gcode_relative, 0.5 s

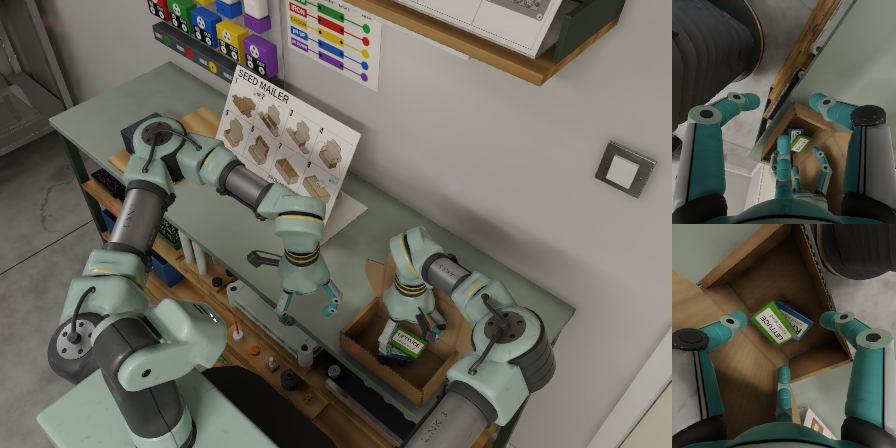R 522 7 90, 0 -1 -100, -50 86 -1, 92, tips 0 -54 147, 46 27 146, -47 27 147. L 397 154 167, 0 0 -100, 50 87 0, 64, tips 0 41 146, 34 -19 146, -35 -20 146. Base. Camera -70 -348 1106, 51 46 -72, 67 -74 0

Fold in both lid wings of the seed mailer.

T1 G91 G1 X-22.0 Y8.7 Z-3.9 A4.4 B-3.3 C-0.1 S71.3
T1 M100 (thumb) 0.0 13.0 0.0
T1 M100 (index) -10.6 -5.9 0.4
T1 M100 (middle) 9.4 -6.3 0.0
T2 G91 G1 X12.6 Y5.6 Z3.7 A-5.0 B4.4 C-4.2 S52.4
T2 M100 (thumb) 0.0 -6.2 0.0
T2 M100 (index) -7.3 3.6 -1.0
T2 M100 (middle) 8.1 4.4 -0.9
